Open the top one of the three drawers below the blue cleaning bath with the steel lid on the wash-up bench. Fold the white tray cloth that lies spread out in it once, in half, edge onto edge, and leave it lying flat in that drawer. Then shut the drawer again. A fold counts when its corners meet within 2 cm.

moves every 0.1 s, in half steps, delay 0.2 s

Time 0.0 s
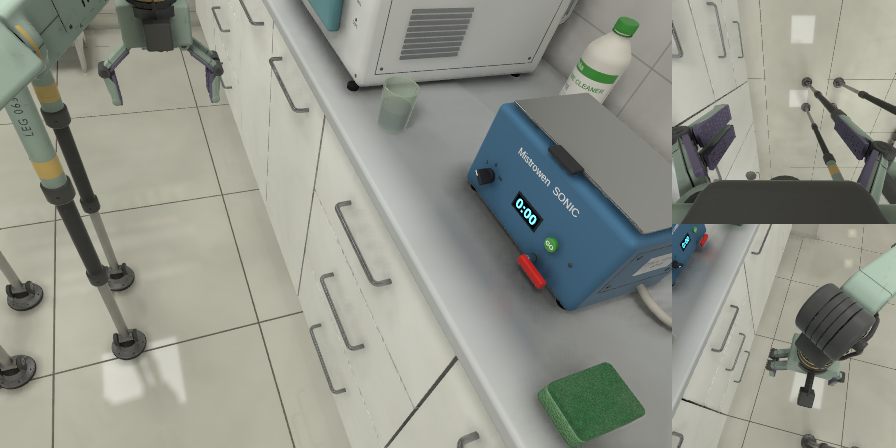C548 R455604395500600500406500465120e428563311

hold
R498502499502502501500
R494510501504510508500
R486524502511522518500e491510486
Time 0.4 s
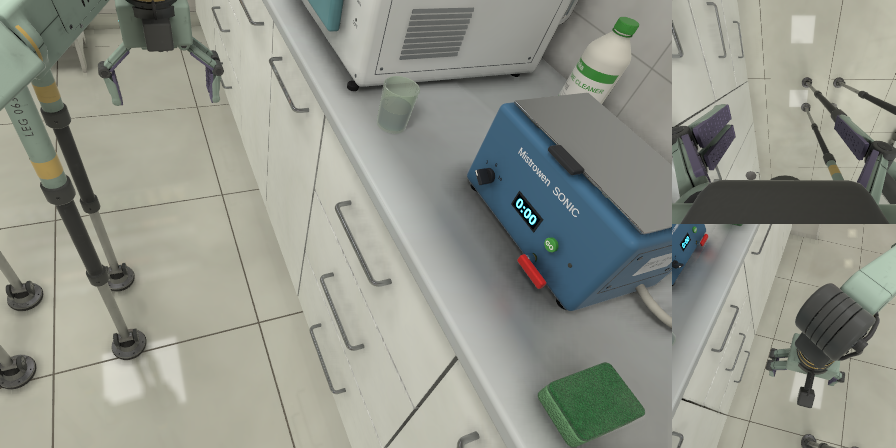C548 R455604395500600500406500465120e428564311

R475538506520538533500e482518474
R467544510528554546500e473528459
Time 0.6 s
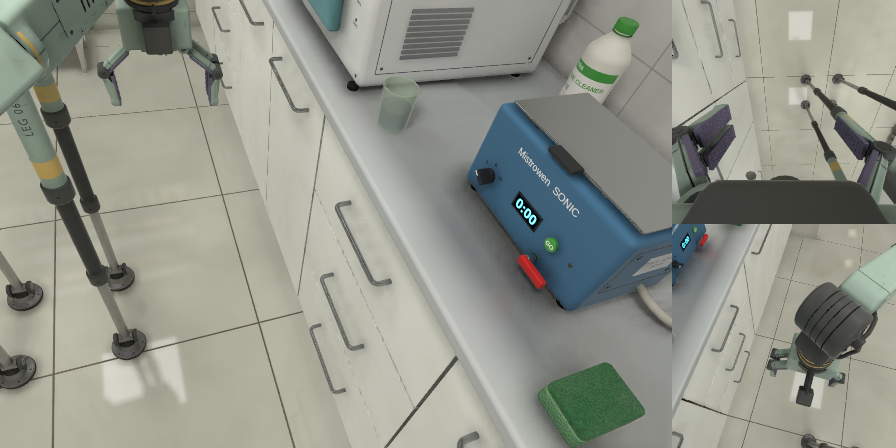C548 R453606395494600504404496472120e428565310

R468544516533572560500e466536452
R473536522535590574500e458542446
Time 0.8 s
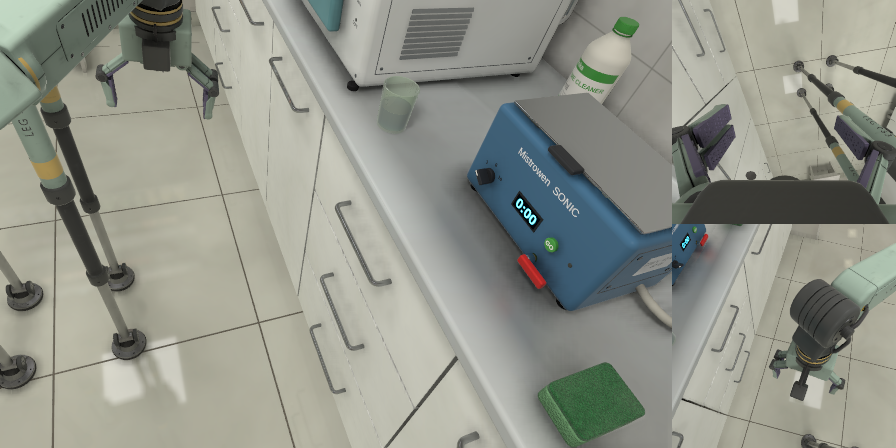C548 R450611396481597515402483488120e425567306

R488522526538604586500e448548443
R513508522538612596500e439552441
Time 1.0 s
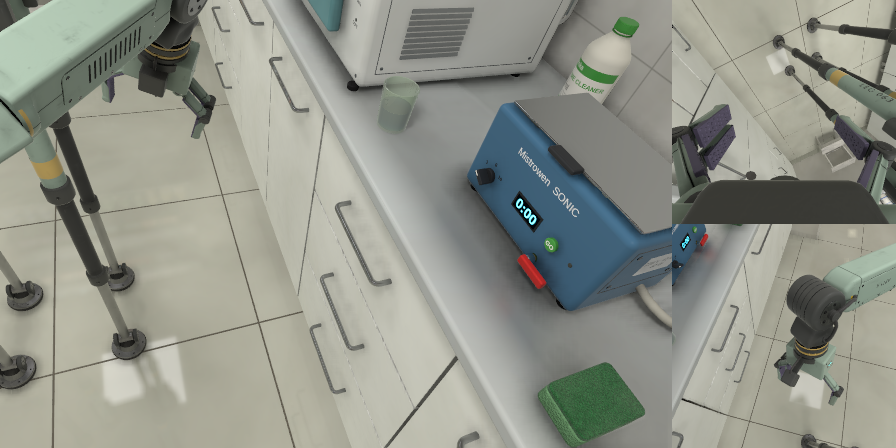C548 R447615398465587535410458514120e421571301

R544500511536620608500e430558440
R578498494536622615500e425560443
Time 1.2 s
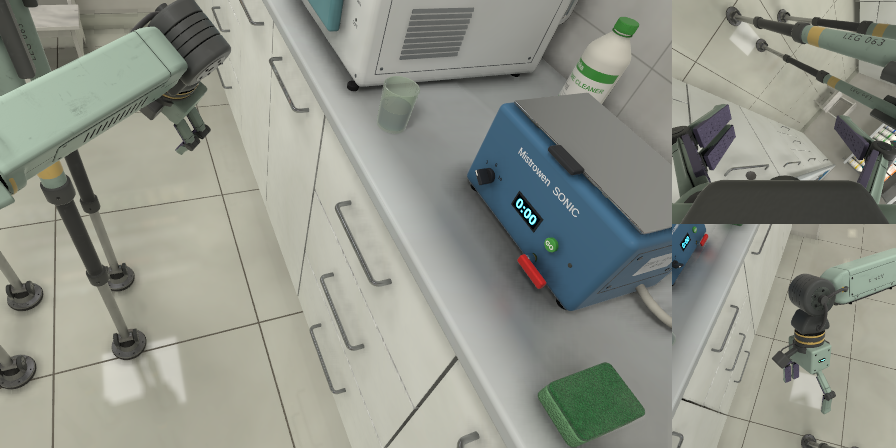C548 R447616401458568560439430536120e415576295

R603504467535618617500e420558450
R616520440535610617500e421556458
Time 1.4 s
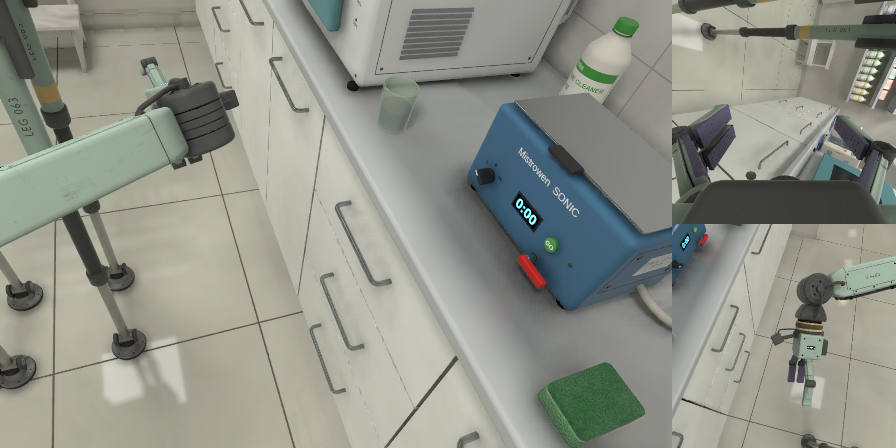C548 R455616401467542584491410542120e408582289

R617540418536600612500e425552466
R605556404536588602500e428546473
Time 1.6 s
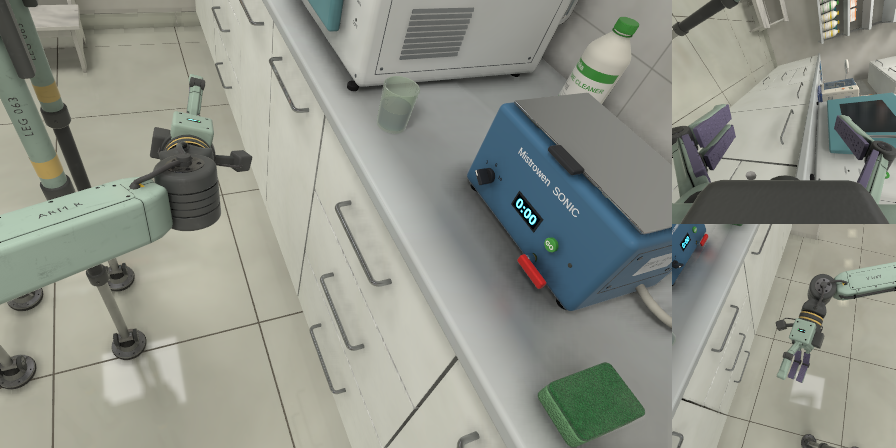C548 R466617395490522597543413524120e400588285

R586564402534574588500e437538480
R565562411530560573500
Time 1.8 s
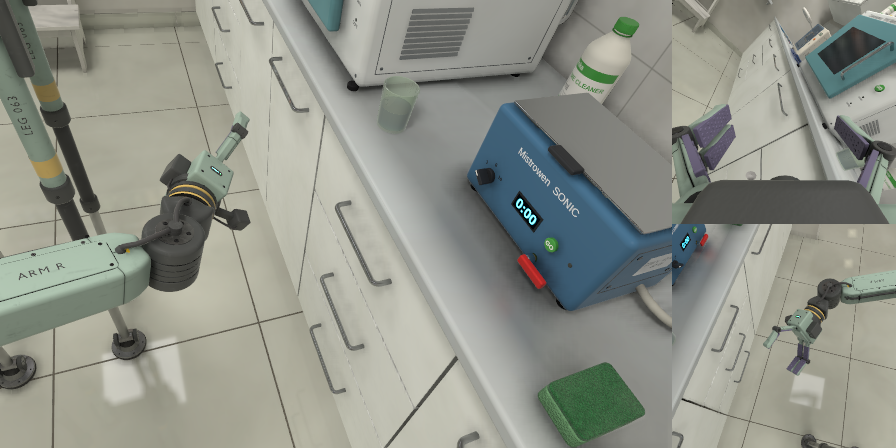C548 R477623386515510598575434496120e393592282

R541550436521542551500
R522532461511524531500
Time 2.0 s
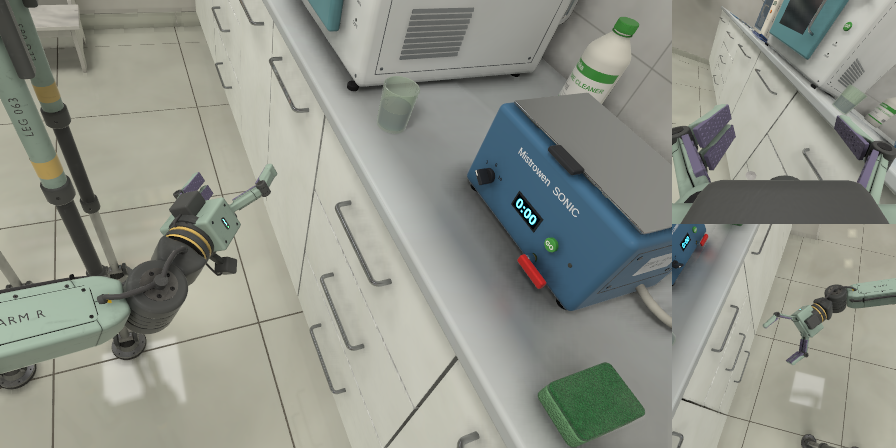C548 R485629377534506594586458472120e388596280

R508514483503510512500
hold
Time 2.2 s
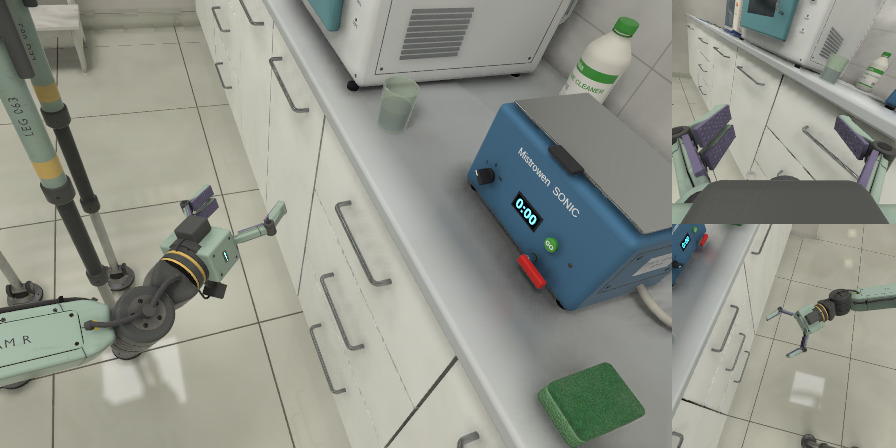C548 R487633372542506590587471461120e385597280

hold
hold
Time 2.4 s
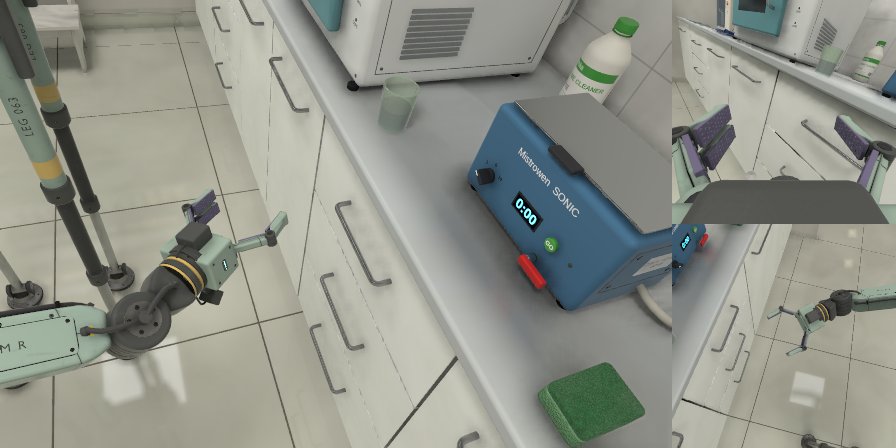C548 R487633371543506590587472460120e385597280

R503498500500500500500
R514494495505506504500
R533486490510514510500
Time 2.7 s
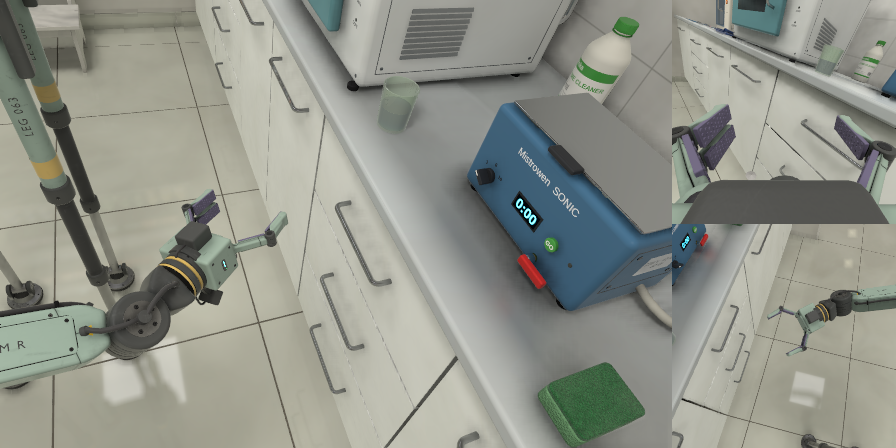C548 R488633371543507590587472460120e385597280

R554480481517524518500
R576474469524534525500e509516502
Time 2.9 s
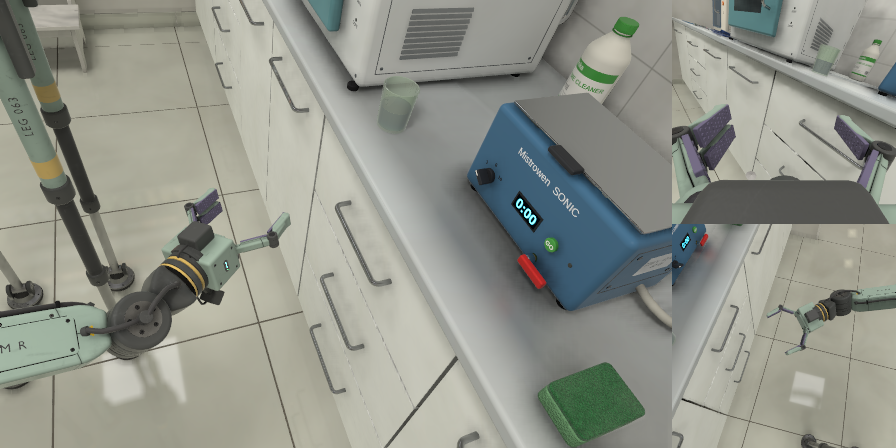C548 R490632370547505588586476455120e385598280

R589476455532542534500e506526502
R596482442540548543500e506530502
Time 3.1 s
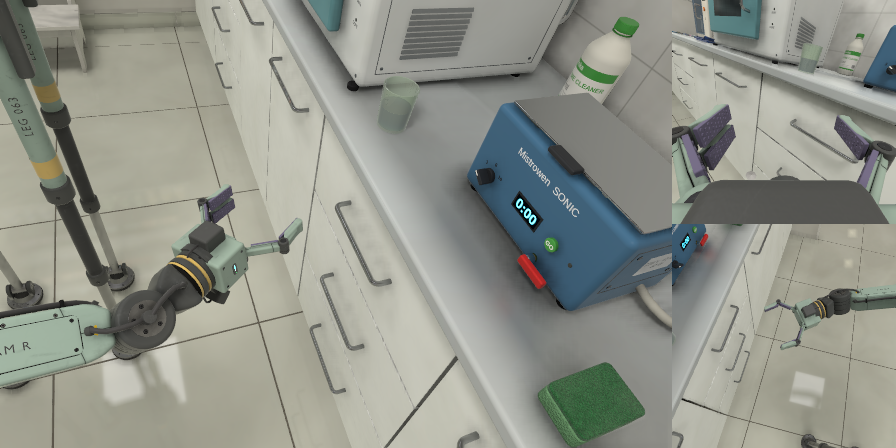C548 R498629368556503583582487444120e386600280

R595492434546552552500
R587510431553550560500
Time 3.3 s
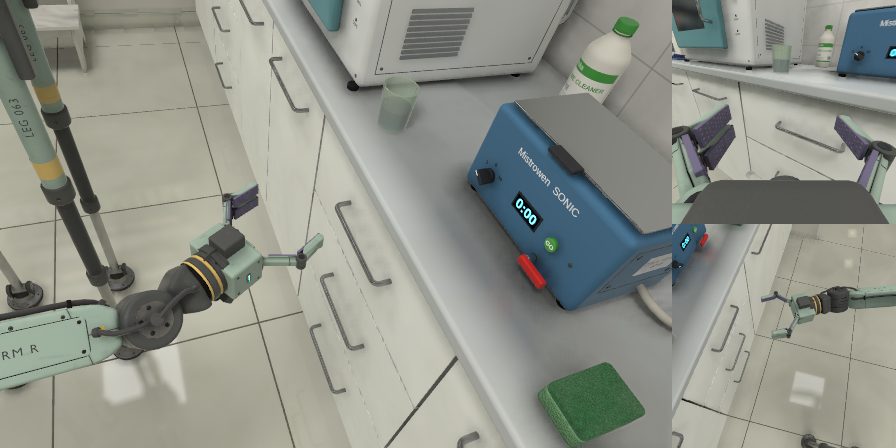C548 R508627362569501572572508431120e387602280

R576522429558548566500
R553540443560542570500e511544508
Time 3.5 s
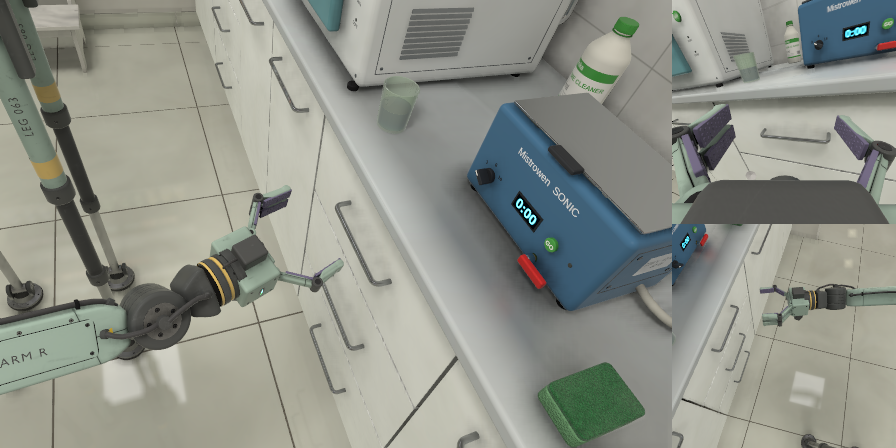C548 R517628355580505560555535424120e388606281

R531552459562536574500e508546509
R512558477562528574500e507550510
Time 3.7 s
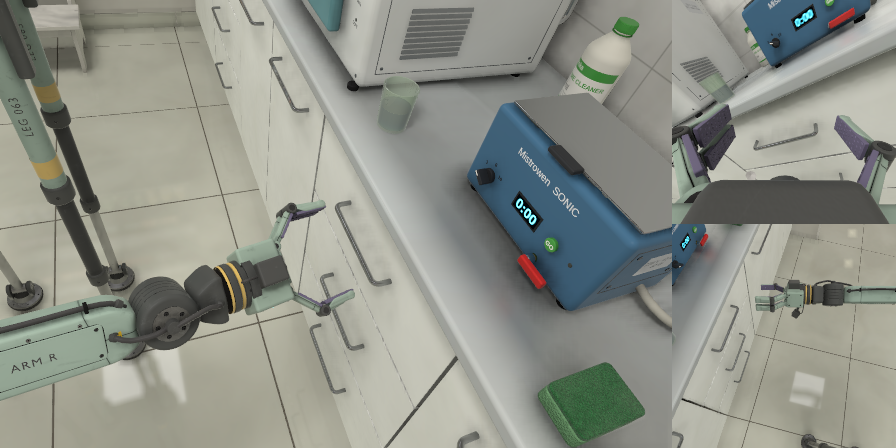C548 R523631349586514549531561427120e389610281

R495554496559520572500e507546510
R480546513553514565500e507540510
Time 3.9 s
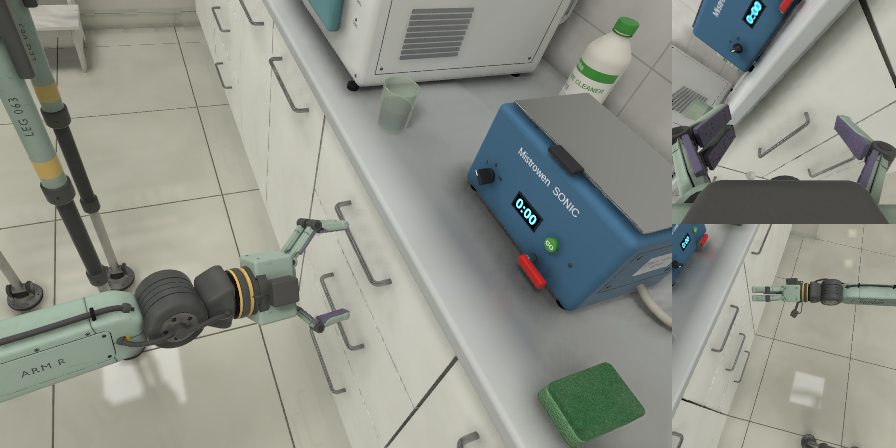C548 R525637346585527545505581442120e390614282

R473536522547508558500e506532509
R469526527538502549500e507524508
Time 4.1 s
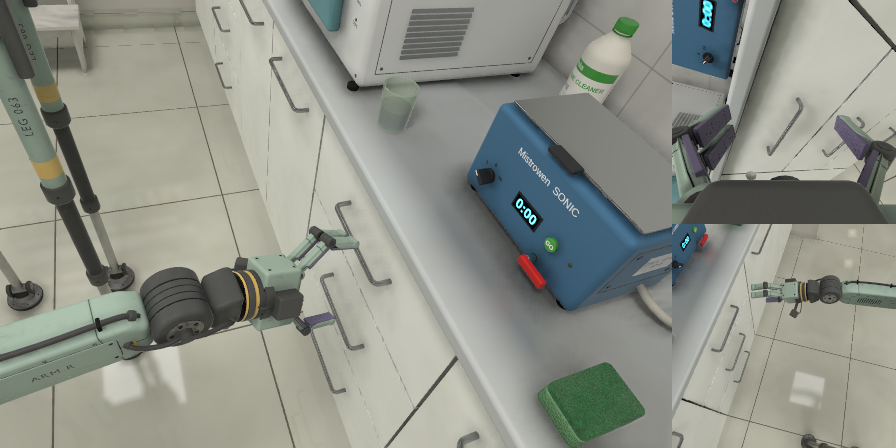C548 R523642347580538547481590460120e391619283

R472516527531498539500
R477508520522498527500
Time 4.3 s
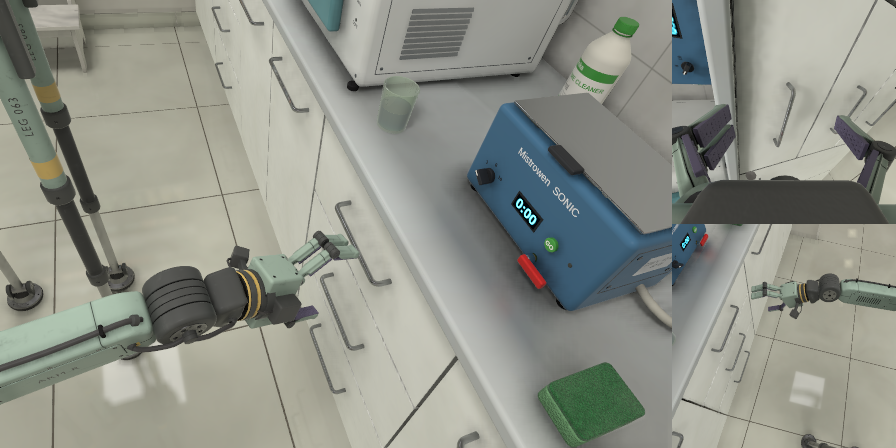C548 R520645350573544552465590473120e391621284

R487502510512498514500
hold
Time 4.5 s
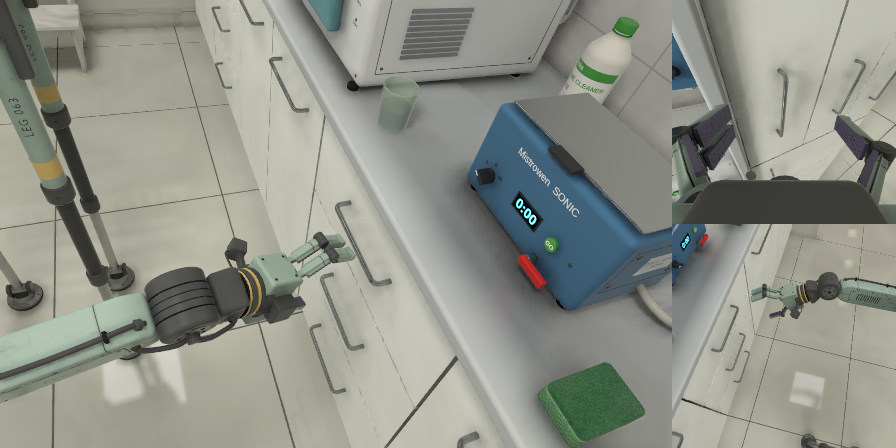C548 R518646352568547556455587481120e392623285

hold
R503502502500500500485
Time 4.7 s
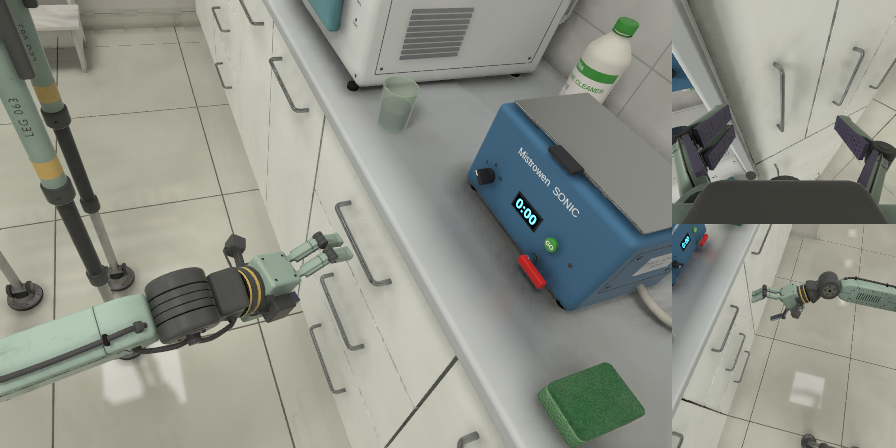C548 R517646353566547558453587482120e392623285

R513508510
R522514517500500500470
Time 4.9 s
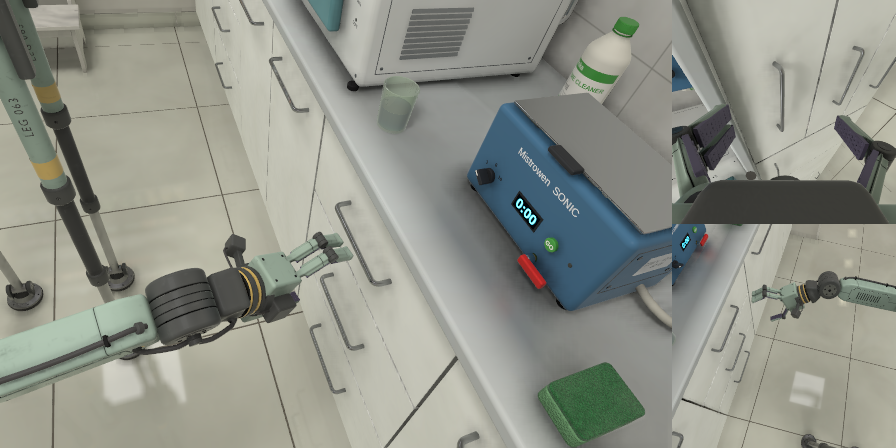C548 R517646353566547558453587482119e392623285

R528518523
R528520523500500500467
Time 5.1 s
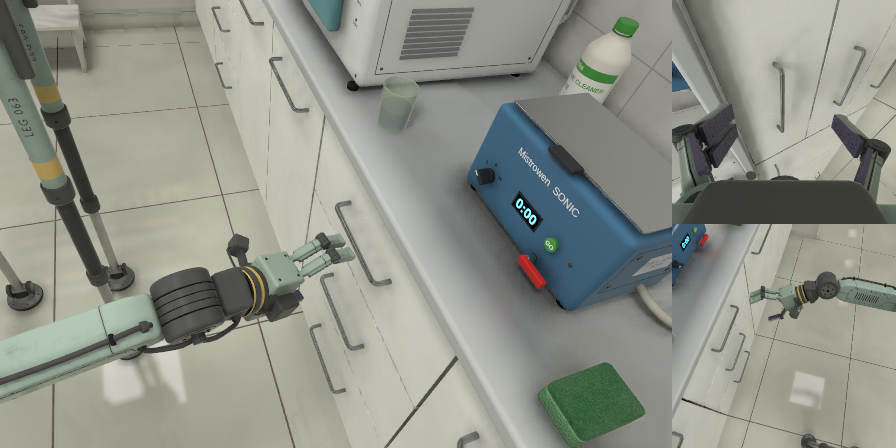C548 R519648354566547558453587482108e395623286

R528518523
R529518522500502500470
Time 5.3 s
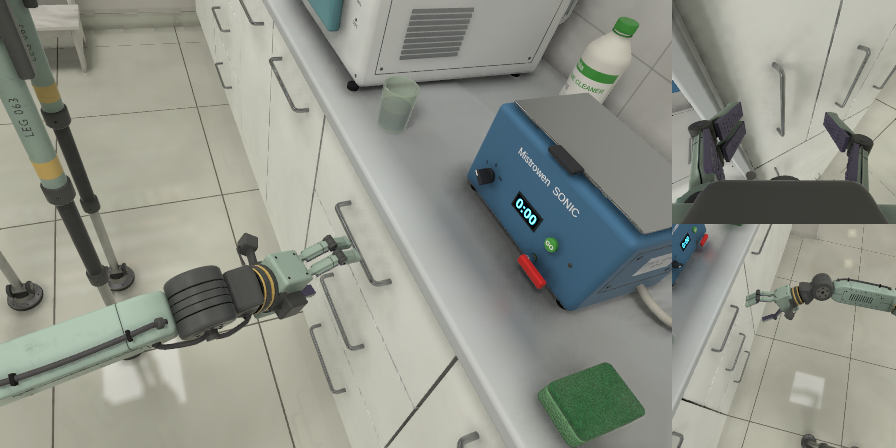C548 R522650357566547558453587482090e398624287

R529518525
R529520525500500500473
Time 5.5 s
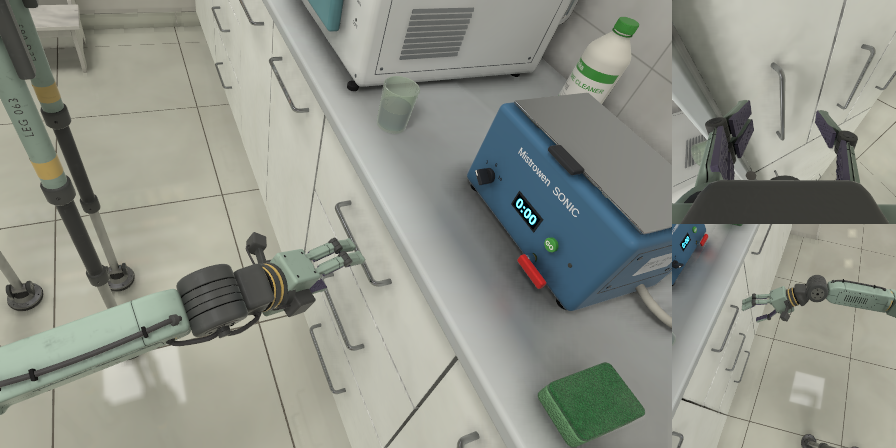C548 R525651359566548558453587483071e401625289

R528520523
R529518522498500499476e531500516
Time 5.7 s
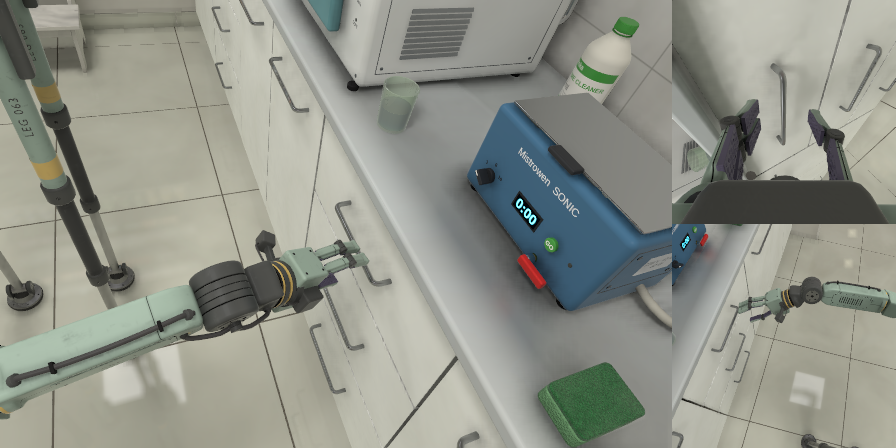C548 R528653362566548558453587483053e404626290

R529516522e529496515
R528518523
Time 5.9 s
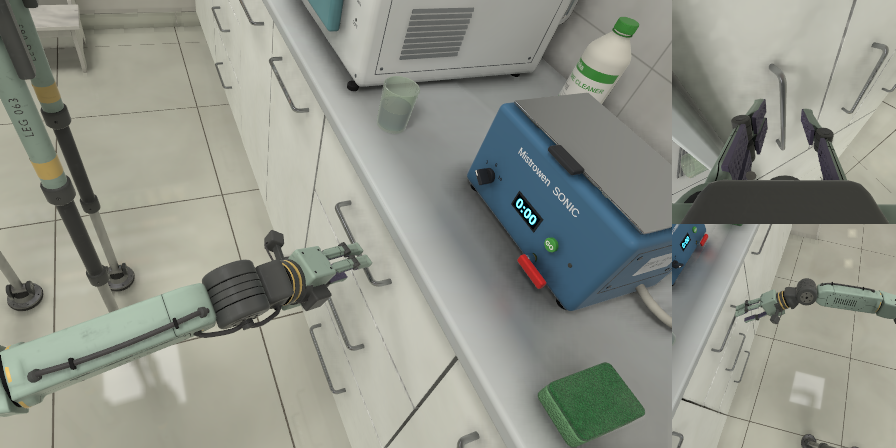C548 R531655364566548558453587482040e408627292

R528520523
R526518522
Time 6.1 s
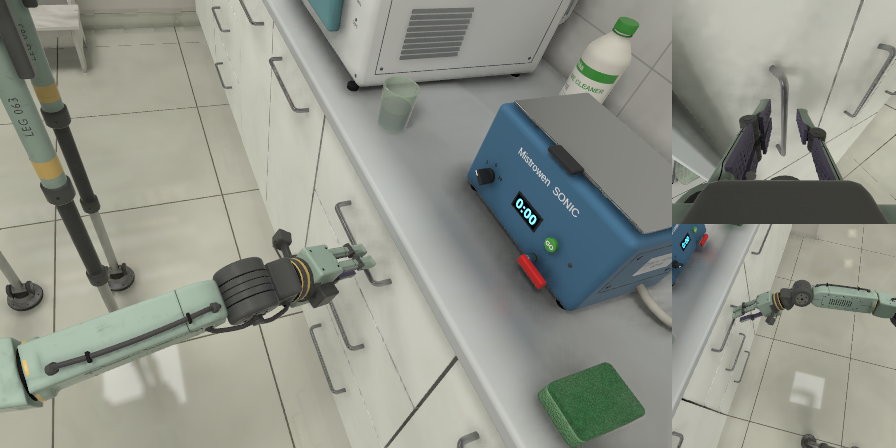C548 R534657366566548558453587482029e411626294

R516510512
hold
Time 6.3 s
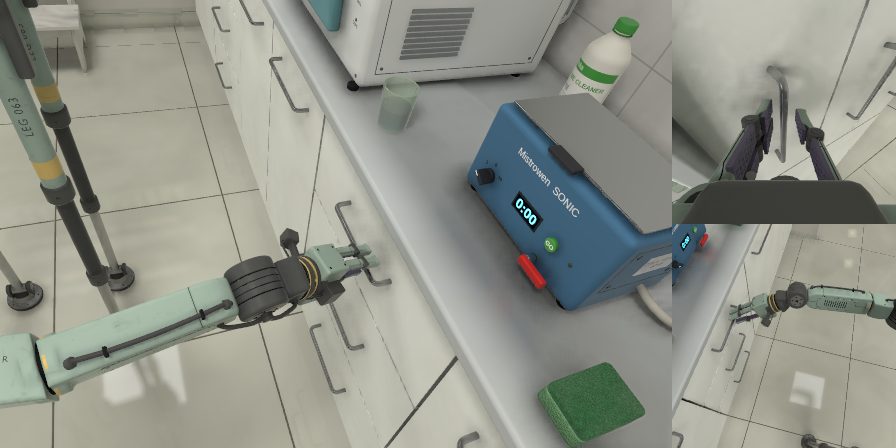C548 R537659369566548558453587482029e414628296

hold
R500500500500500500471
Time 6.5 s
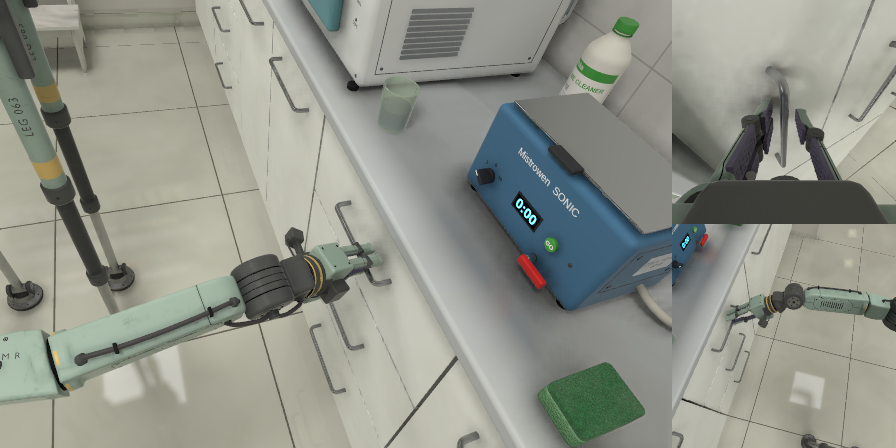C548 R537660369566548558453587482029e414628297

hold
hold
hold
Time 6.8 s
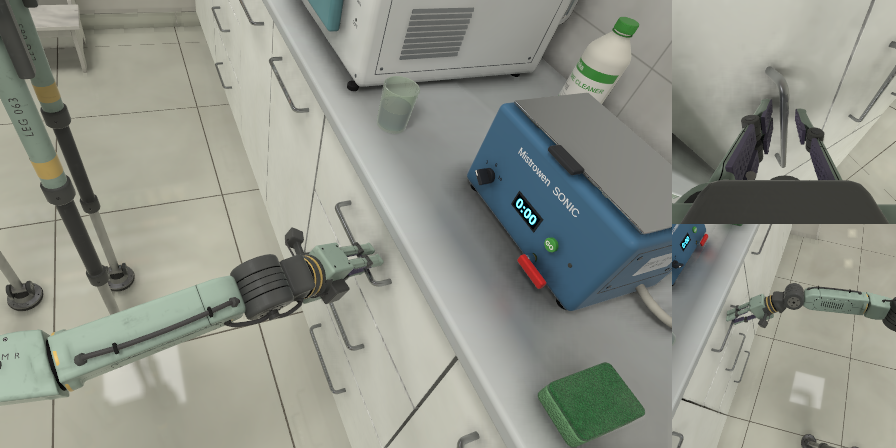C548 R537660369566548558454587482027e414628297

hold
hold
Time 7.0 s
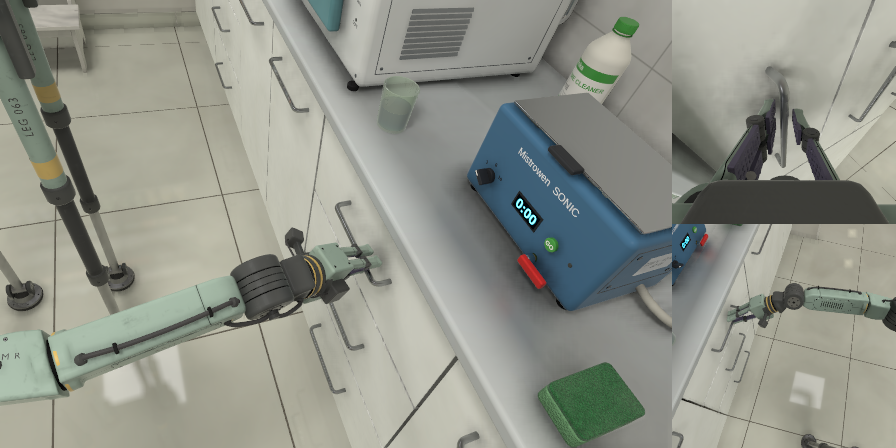C548 R537660369566548558453587482013e414628297

hold
hold
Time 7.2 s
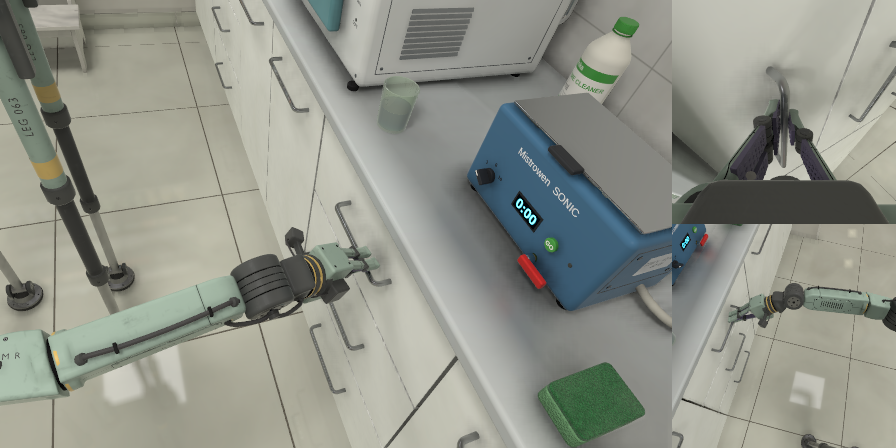C548 R538659370566547558453587482009e414628297

hold
hold
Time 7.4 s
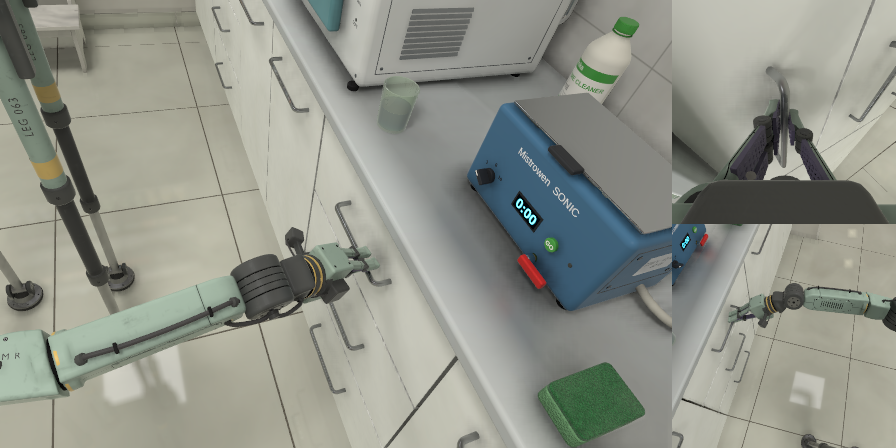C548 R538659370566547558453587482009e414628297

R482500494
R461500485e464498478
R431500473e437498465
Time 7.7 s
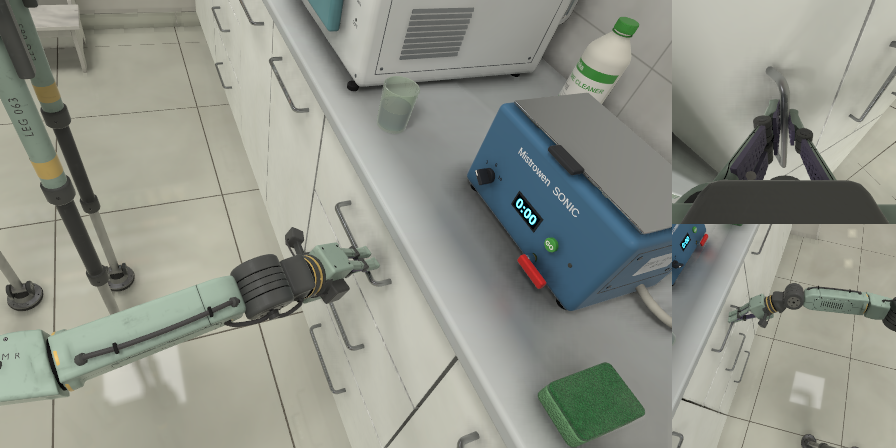C548 R537659369567547558453587482009e414628296

R407500464e414500458
R399500461e401504458
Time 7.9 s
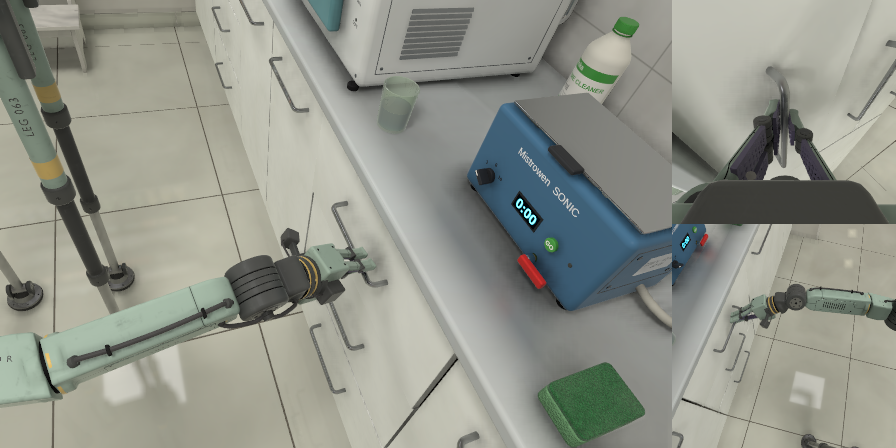C548 R533659368567547558454587483009e408628293

R397500460e398506466
R401500462e398504473
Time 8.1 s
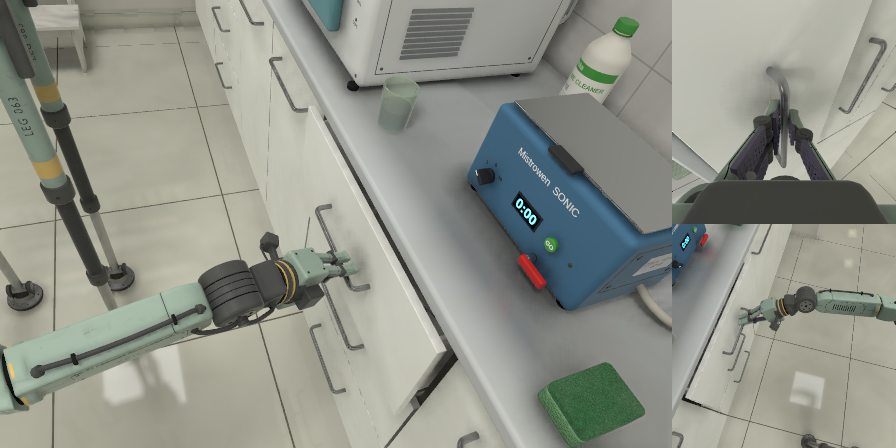C548 R523659364567547557454587483009e397628288

R397500460e391502478
R399500461e392498484
